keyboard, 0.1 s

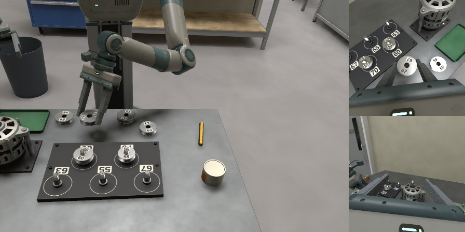R -514 461 792, 47 7 -88, -88 12 -46, 128. L -236 639 757, -24 85 -47, -89 0 47, 67. Camera 718, 5 63 78, 100 -8 0

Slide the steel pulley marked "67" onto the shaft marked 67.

L> d17 r1 s16 q1 x10
